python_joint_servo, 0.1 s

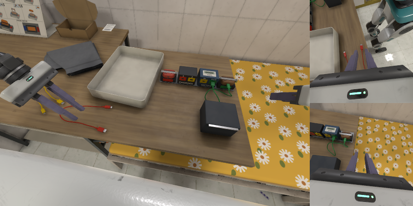R joints 84 85 -88 130 -124 60 54, 491 -350 140, 64 0 -76, 0 -100 0, 28. L joints -8 69 16 115 -73 96 -72, 321 318 108, -6 -55 -83, -99 12 0, 28. Torso joints 333. Base. Head 11 54. Camera 141 14 491, 57 11 -81, 19 -98 0
right.servo_j([1.472, 1.479, -1.541, 2.261, -2.168, 1.052, 0.944])
right.gripper.move(0.028)
left.servo_j([-0.136, 1.202, 0.282, 2.003, -1.276, 1.682, -1.258])
left.gripper.move(0.028)
torso.move(0.333)
base.move(0.000, 0.000, 0.000)
head.move(0.190, 0.951)

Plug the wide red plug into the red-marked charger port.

left.servo_j([-0.125, 1.203, 0.233, 2.026, -1.306, 1.650, -1.241])
base.move(0.000, 0.000, 0.001)
